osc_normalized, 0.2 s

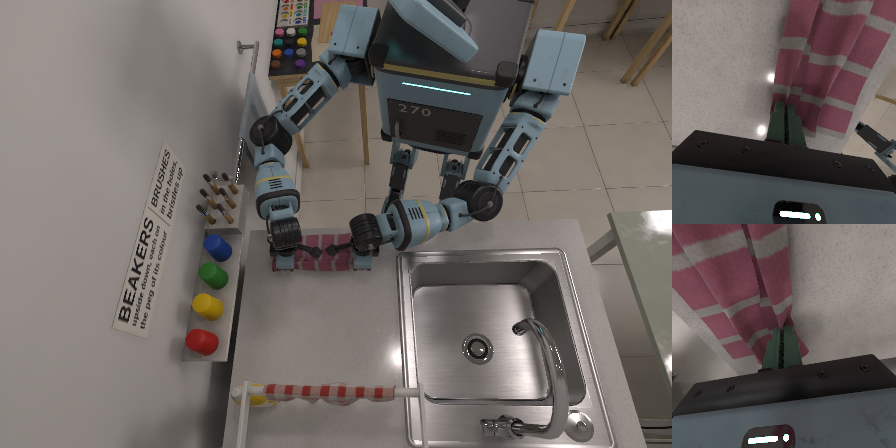R 579 -303 931, 8 -20 -98, 94 33 1, 3. L 512 -94 934, 3 -13 -99, -94 -34 1, 2. Base. Camera 870 84 1975, -39 -24 -89, -34 94 -11

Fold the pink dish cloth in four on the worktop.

[-0.004, 0.008, 0.052, 0.000, 0.000, 0.000, 0.94, -0.004, 0.015, 0.048, 0.000, 0.000, 0.000, 0.94, 0.000, 0.000, 0.000]
